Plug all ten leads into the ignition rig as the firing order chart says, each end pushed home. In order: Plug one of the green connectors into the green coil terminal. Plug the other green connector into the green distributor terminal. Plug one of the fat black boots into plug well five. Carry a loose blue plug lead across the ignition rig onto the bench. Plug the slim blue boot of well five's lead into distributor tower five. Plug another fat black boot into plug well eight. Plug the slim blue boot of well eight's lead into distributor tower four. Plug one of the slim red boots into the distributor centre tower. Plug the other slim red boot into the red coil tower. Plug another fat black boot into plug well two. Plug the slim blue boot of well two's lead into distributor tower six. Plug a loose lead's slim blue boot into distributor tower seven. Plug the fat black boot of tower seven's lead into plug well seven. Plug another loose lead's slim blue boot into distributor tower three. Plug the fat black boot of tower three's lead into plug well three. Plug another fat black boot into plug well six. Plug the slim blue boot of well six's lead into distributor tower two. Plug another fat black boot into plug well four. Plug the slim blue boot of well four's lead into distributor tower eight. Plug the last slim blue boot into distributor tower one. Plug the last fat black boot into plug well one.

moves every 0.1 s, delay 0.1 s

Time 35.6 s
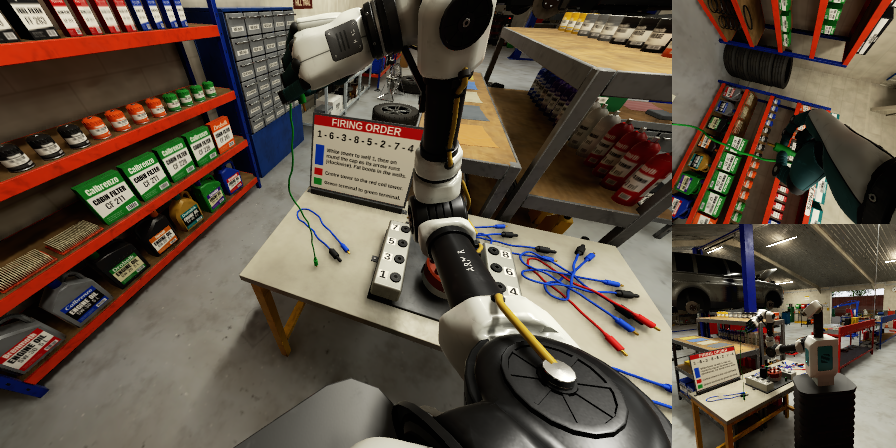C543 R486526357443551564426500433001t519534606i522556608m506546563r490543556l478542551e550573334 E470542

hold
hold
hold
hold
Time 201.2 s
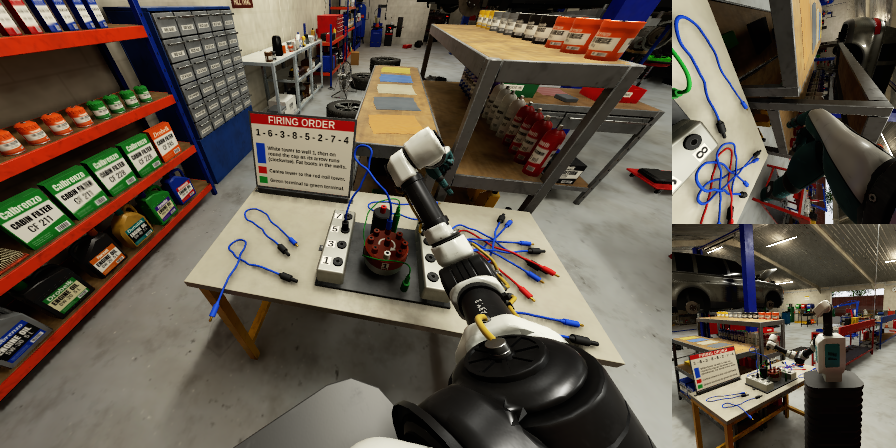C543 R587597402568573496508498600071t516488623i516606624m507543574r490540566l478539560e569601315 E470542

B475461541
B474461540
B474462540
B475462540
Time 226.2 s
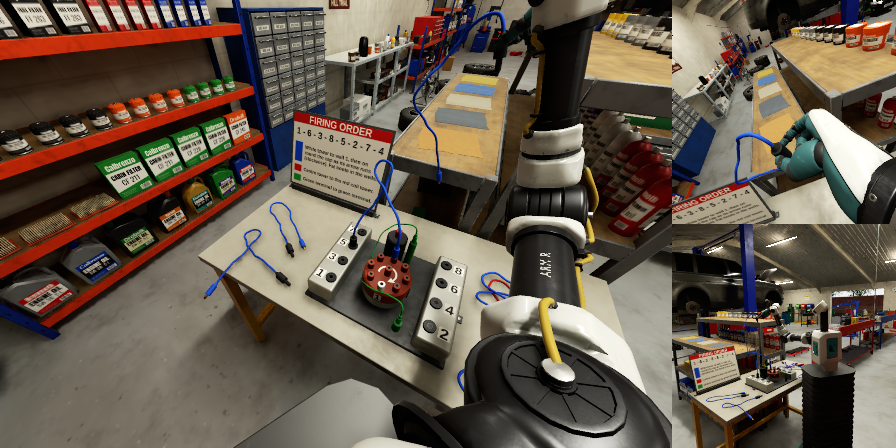C543 R586512395461559571588500548005t511535623i515564625m507545563r490543556l478542551e585561321 E470542

hold
Rt510537481
hold
B499501498
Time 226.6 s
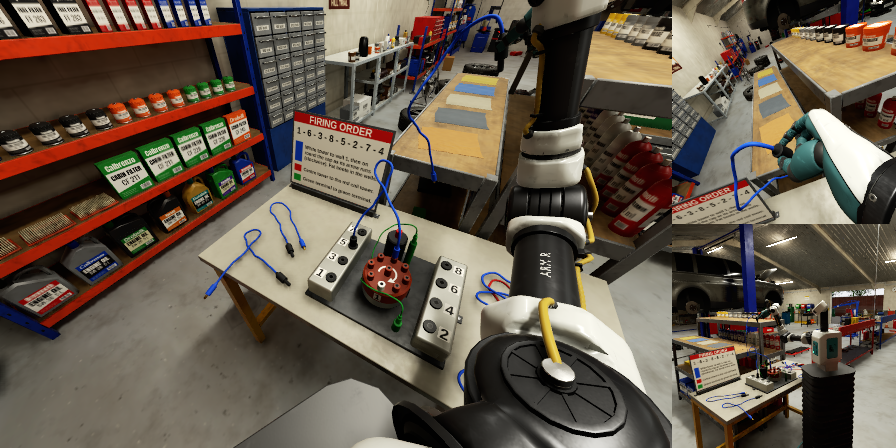C543 R586512395461559571588500548004t508535623i516564625m507545563r490543556l478542551e585561321 E470542

Rt513537480 B496504490
B492508477
B487514462
R499495493501500501500 B482519449
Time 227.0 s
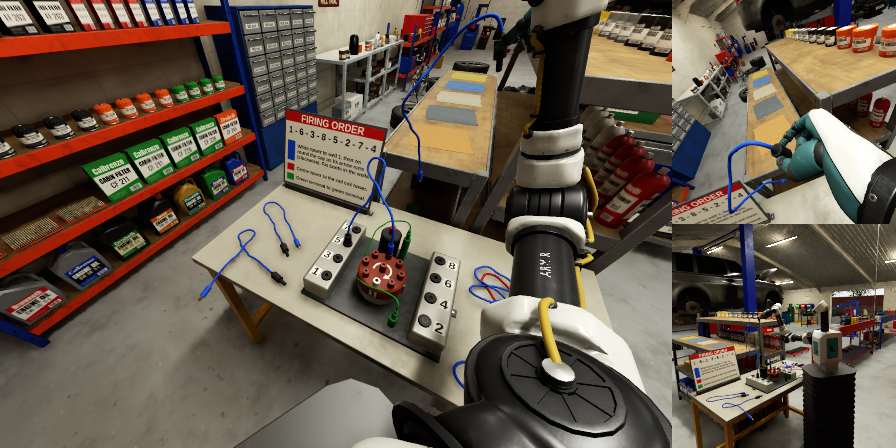C544 R586513394461559571588500548004t510535623i516563625m507545563r490543556l478542551e585560320 E470542

R499495494 B478524438
Rt513538480 B476526432
B474527428
B474528427
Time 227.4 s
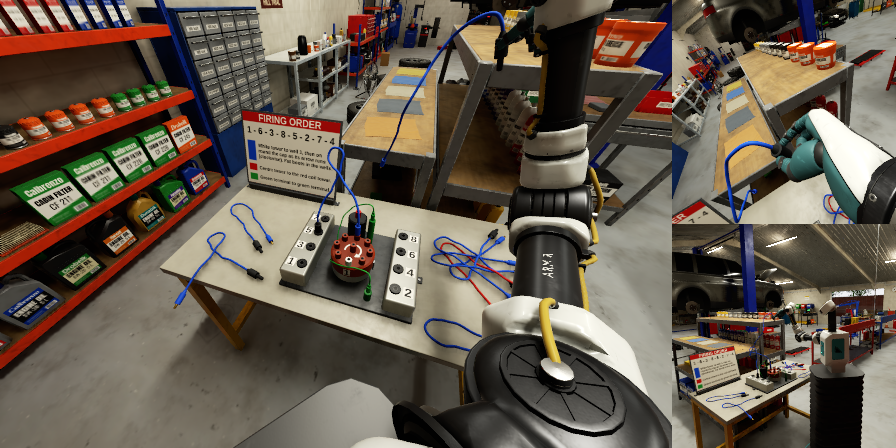C543 R586512394461559571588500548005t512534623i516563625m507545563r490543556l478542551e586561321 E470542

B476527428
B478525434
Ri509459476 B480521444
B484516457
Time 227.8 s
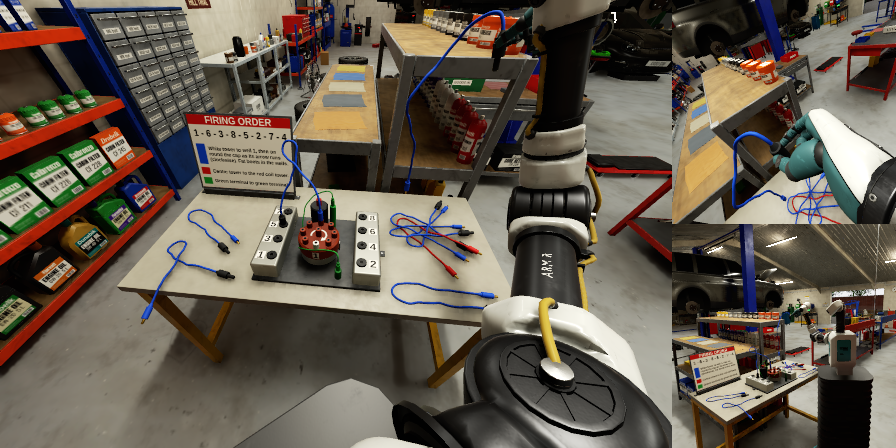C543 R586512395461558571588500548005t517534624i515563625m507545563r490543556l478542551e586561322 E470542

B490511470
B495506485
hold
Rt501537479
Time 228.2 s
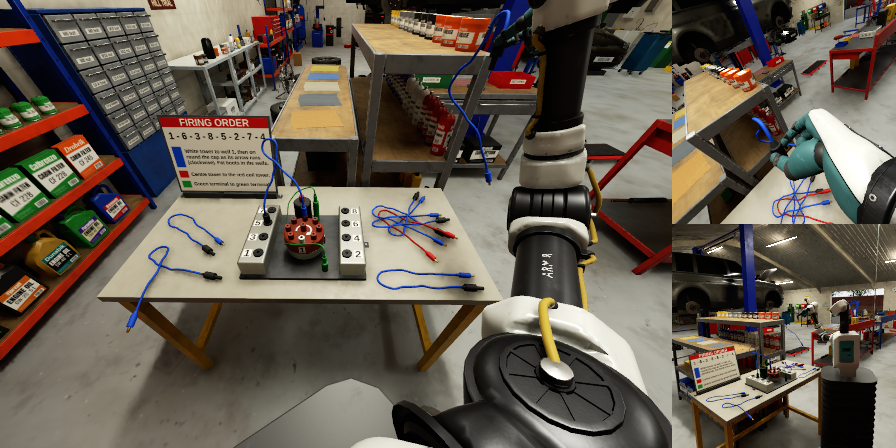C543 R586512395461559571588500548004t522535624i515563625m507545563r490543556l478542551e586561322 E470542

hold
hold
Rt498536480
hold
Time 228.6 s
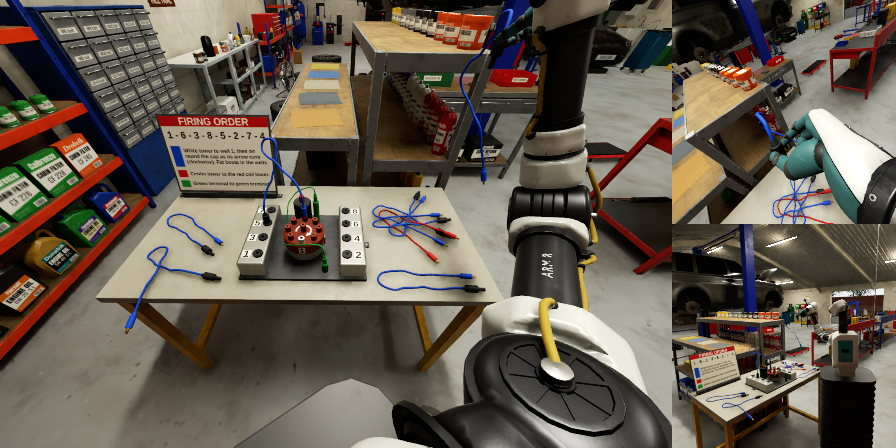C543 R586512395461559571588500548004t522535623i515564625m507545563r490543556l478542551e586561321 E470542

hold
Rt497536480i509458475
hold
hold
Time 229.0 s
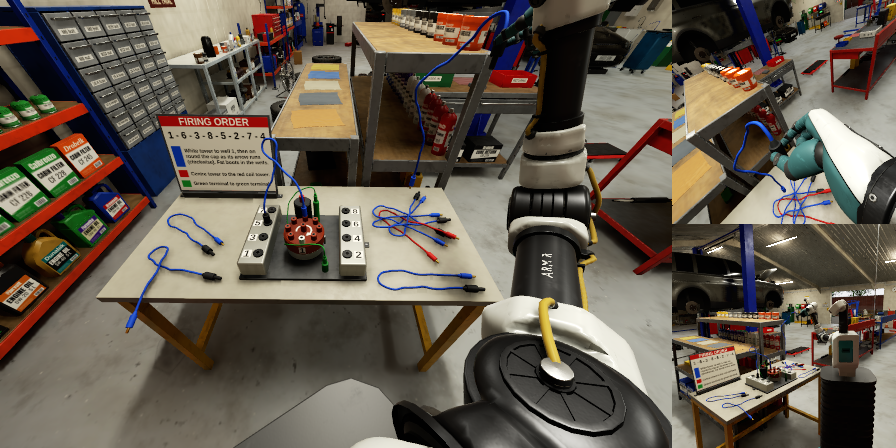C543 R586512395461559571588500548004t519535623i515564625m507545563r490543556l478542551e586561321 E470542

hold
hold
hold
hold
